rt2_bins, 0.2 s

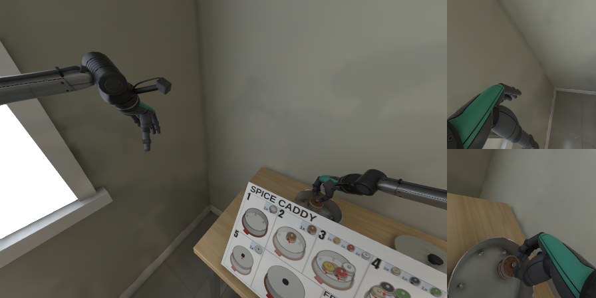R 464 -480 962, 4 -1 -100, 99 -10 4, 17, tips 15 31 124, 24 63 125, 6 62 125, -10 41 66, -21 39 59. L 554 150 1237, 0 0 -100, -100 0 0, 96, tips 15 12 123, 21 -106 124, 4 -106 125, -13 -107 122, -28 -104 102. Base. Camera 98 -13 1461, 84 -13 -53, -15 -99 0

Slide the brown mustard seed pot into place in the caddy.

0 128 128 124 128 128 128 211 128 128 128 128 128 128 128 128 128 128 128 128 128 128 128 128 128 128 128 128 128 0 128 128 128 128 128 128 128 128 128 128 128 128 128 128 128 128 128 128
